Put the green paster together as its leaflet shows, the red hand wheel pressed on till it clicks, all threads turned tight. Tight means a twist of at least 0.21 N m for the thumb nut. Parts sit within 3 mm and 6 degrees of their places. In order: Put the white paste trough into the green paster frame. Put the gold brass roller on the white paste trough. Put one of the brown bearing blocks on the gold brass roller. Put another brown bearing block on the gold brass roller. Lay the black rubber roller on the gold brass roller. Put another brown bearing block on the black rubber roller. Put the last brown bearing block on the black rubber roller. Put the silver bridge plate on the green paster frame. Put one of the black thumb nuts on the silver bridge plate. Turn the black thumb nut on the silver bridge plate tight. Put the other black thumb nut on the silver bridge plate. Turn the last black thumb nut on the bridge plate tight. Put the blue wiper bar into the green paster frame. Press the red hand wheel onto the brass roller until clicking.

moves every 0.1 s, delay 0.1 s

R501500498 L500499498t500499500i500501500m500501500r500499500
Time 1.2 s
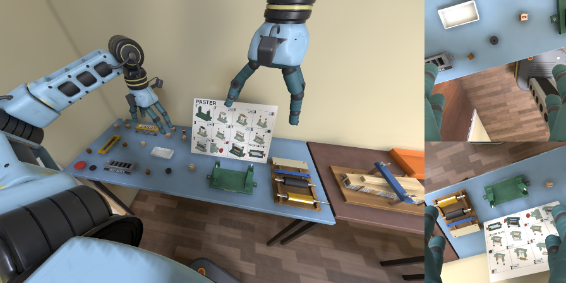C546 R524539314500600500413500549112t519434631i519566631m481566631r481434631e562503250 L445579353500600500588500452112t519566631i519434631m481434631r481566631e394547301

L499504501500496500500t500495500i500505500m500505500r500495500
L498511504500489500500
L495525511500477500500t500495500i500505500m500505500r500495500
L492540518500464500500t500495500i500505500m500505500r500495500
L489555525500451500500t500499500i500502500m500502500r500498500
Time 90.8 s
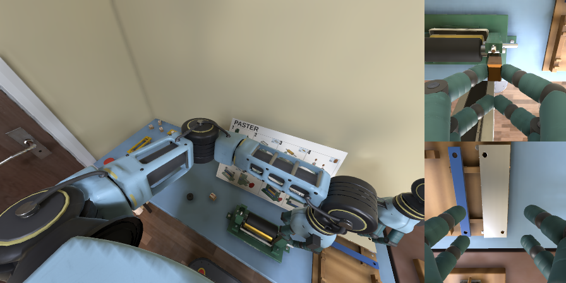C546 R622628282500600500549500587058t519463631i519537631m481537631r481463631e619561206 L554615272499600500587500451008t518511630i519487631m481493628r481505628e490564314

hold
hold
hold
L498506499
L497512498
L497516498
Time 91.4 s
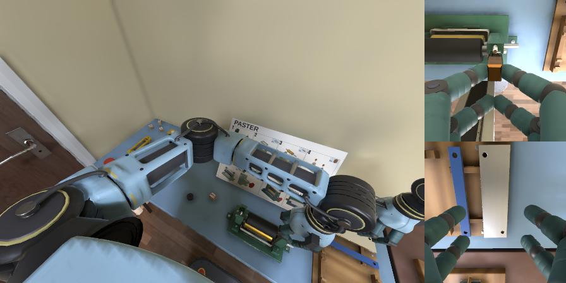C546 R622628282500600500549500587058t519463631i519537631m481537631r481463631e619561206 L554616273499600500587500451008t518511630i519487631m481493628r481505628e490564314

L498516498
L499516499
L499515499
L498514500
L498513500
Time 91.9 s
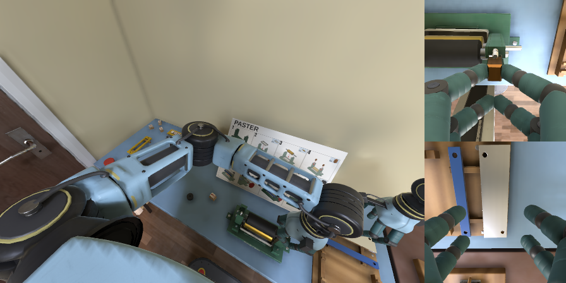C546 R622628282500600500549500587058t519463631i519537631m481537631r481463631e619561206 L554622272499600500587501451008t518511630i519487631m481493628r481505628e490567314

L498509500
hold
hold
hold
hold
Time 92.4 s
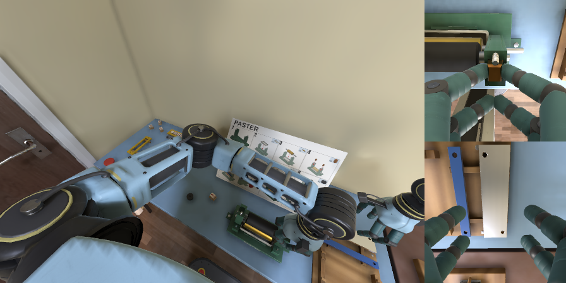C546 R622628282500600500549500587058t519463631i519537631m481537631r481463631e619561206 L554626272499600500587500451009t518512631i519487631m481493628r481505628e489568313

L499499499500499500500t500494498i500511496m500506498r500494498
Lt500499500i500499500m500499500r500499500
Lt500502500i500498500m500498500r500502500
L498496500t500504500i500496500m500496500r500504500
L497485500t500511500i500491500m500490501r500513501
L493473498t500523500i500479500m500476502r500526502
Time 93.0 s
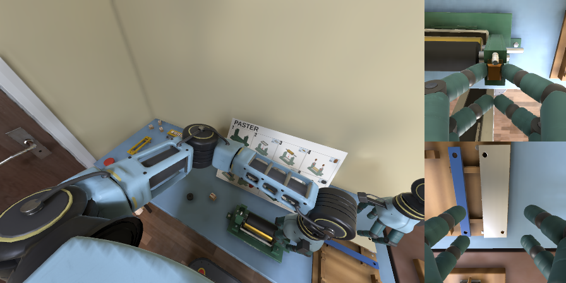C546 R622628282500600500549500587058t519463631i519537631m481537631r481463631e619561206 L554626272499600499588501452014t518514631i519484631m481491629r481507629e489568313

L475467493t500520500m500476502r500525502
L454468489501498499500r500519501
L433475490501492500500
L423482497502485500500t500501500m500495500r500505500
L425486518502470500500
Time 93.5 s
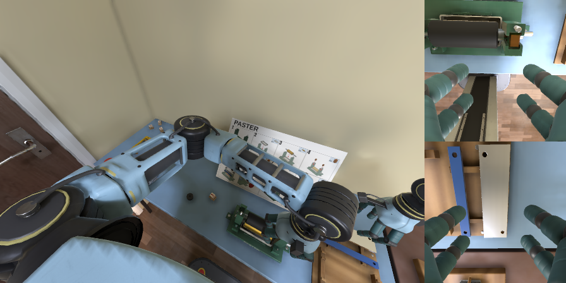C546 R621628282500600500549500587058t519463631i519537631m481537631r481463631e619561206 L542615270501600500589500454056t518536631i519465631m481466631r481534631e483564319

L434488540503455500500
L444488558504443499500
L450488568505437499500
L453488572505434498500
L454488574506433496500
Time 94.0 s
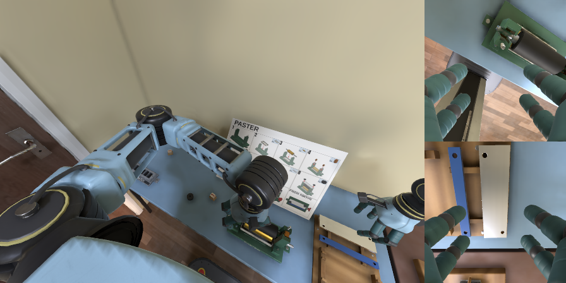C546 R622628282500600500549500587058t519463631i519537631m481537631r481463631e619561206 L518610285502600504599498510057t518536631i519464631m481464631r481536631e457562328

L455488574506432495500
L455488575506433494500
L455488575506433493500
L455489576506433492500
L458492577506432490500
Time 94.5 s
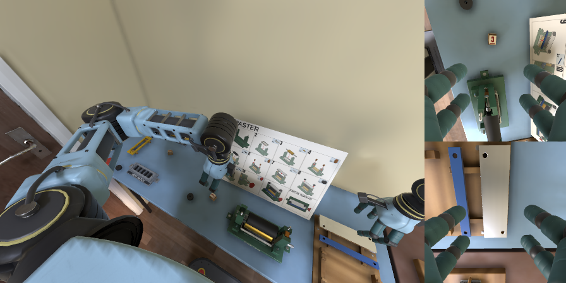C546 R622628282500600500549500587058t519463631i519537631m481537631r481463631e619561206 L503605312501599511560490580057t518536631i519464631m481464631r481536631e427559326

L462496579506432489500
L471505580506433488500
L480514581507435487500
L492525581507439487500
L503534578507443487500
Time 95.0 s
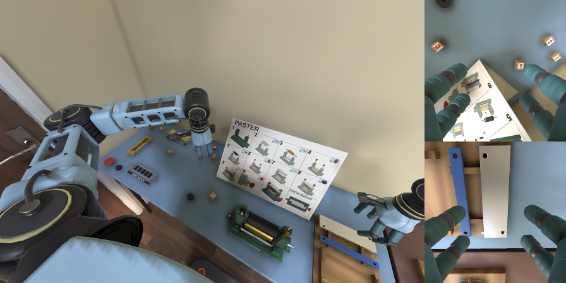C546 R622628282500600500549500587058t519463631i519537631m481537631r481463631e620561206 L489604346502598520463482591057t518536631i519464631m481464631r481536631e414559320

L512541574507448487500e532516514
L519546569507453487500
L523549567507456487500
L525551563507459487500
L523552556507464489500
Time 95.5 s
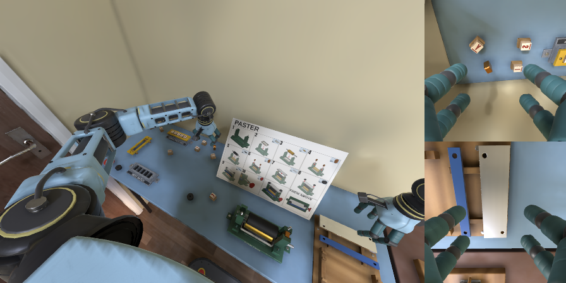C546 R622628282500600500549500587058t519463631i519537631m481537631r481463631e619561206 L493618373502596527413488548057t518536631i519464631m481464631r481536631e425565324

L519552545506471491500
L512547530505480493500
L506540516
L502527506
L500514502502498499500
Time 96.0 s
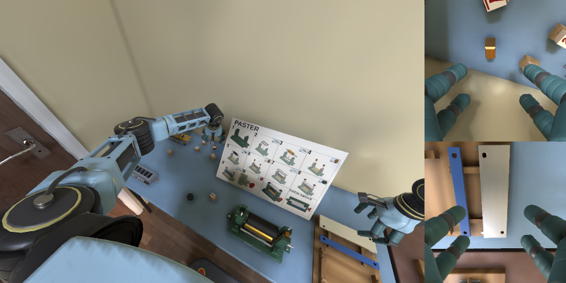C546 R622628281500600500549500587058t519463631i519537631m481537631r481463631e619561205 L502639393502594533400499507057t518536631i519464631m481464631r481536631e442574326

L499506500
hold
hold
hold
hold
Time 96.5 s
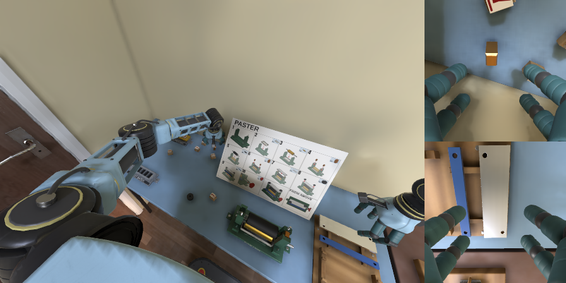C546 R622628282500600500549500587058t519463631i519537631m481537631r481463631e619561206 L502643393502594535400500505057t518536631i519464631m481464631r481536631e444575325

hold
hold
L500499498
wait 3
L501505501500501500500t500494500i500506500m500506500r500494500
L503511503499502500500t500488500i500512500m500512500r500488500
L503516504t500488500i500512500m500512500r500488500
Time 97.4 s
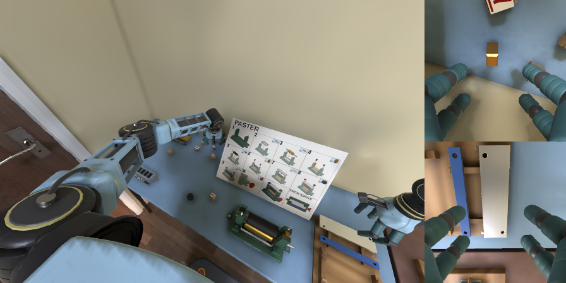C546 R622628282500600500549500587058t519463631i519537631m481537631r481463631e619561206 L502643393502594535400500505052t518533631i519466631m481466631r481534631e444575325

L503518503t500488500i500512500m500512500r500488500
L501515501500501500500t500488500i500513500m500512500r500488500
L500511499t500488500i500513500m500512500r500488500
Lt500499500i500504500m500504500r500497500
Lt500495498i500508497m500508498r500493498
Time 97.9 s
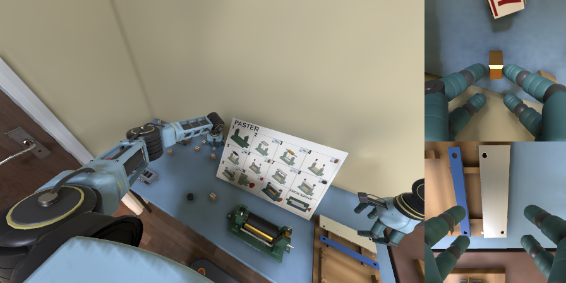C546 R622628282500600500549500587058t519463631i519537631m481537631r481463631e619561205 L503649394502594534400500507014t518515631i519484632m481484631r481516631e448578325

Lt500490496i500514494m500514495r500486495
Lt500485494i500520491m500520491r500480491
Lm500515493r500484493
Lt500489496i500519492
L499492498
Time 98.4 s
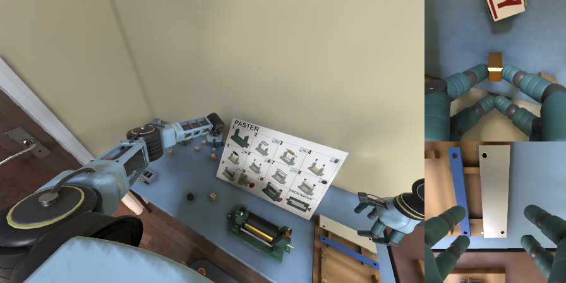C546 R622628282500600500549500587058t519463631i519537631m481537631r481463631e619561205 L503650394503594534400500507009t518512630i519487630m481494628r481506628e448578325

L499479497500502501500
L497465489499508503500t500488495
L493457477497518507500
L488454460494530511500
L483454445491542515500
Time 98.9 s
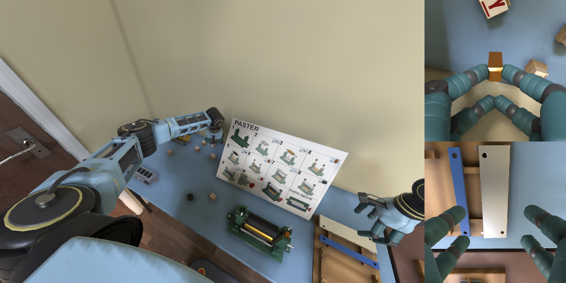C546 R622628281500600500549500587058t519463631i519537631m481537631r481463631e619561205 L503642392502594533401497515009t518512630i519488631m481494628r481506628e443575325

L480455433489552517500
L480456427487558517500e460475495
L482458424486562516500e468476495
L487461423485565515500
L494465423484567513500
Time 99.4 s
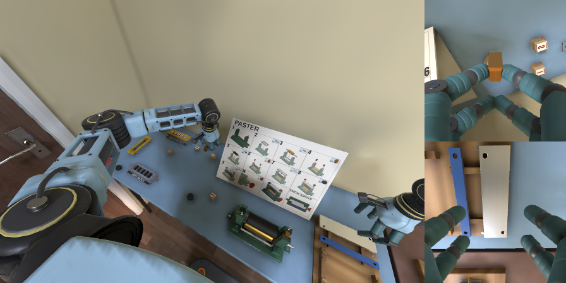C546 R622628282500600500549500587058t519463631i519537631m481537631r481463631e619561206 L496622364500598519441485579009t518512630i519488631m481494628r481506628e426566325

L501470425483569512500
L509475428483570509500
L517481430483570507500
L524486433482570504500
L530490435482570502500
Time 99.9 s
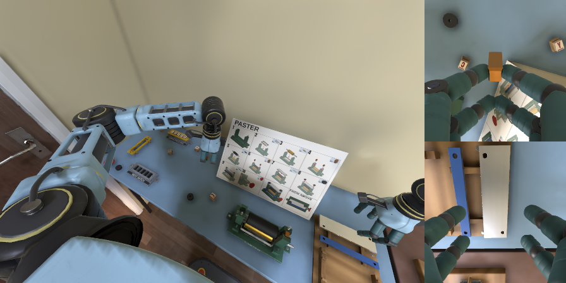C546 R622628282500600500549500587058t519463631i519537631m481537631r481463631e619561206 L497613338495600503522499598009t518512630i519488631m481494628r481506628e424561325

L534493437481570500500e542503511
L536494438481570497500
L537495438480569495500
L537496438479568492500
L536497440479566490500
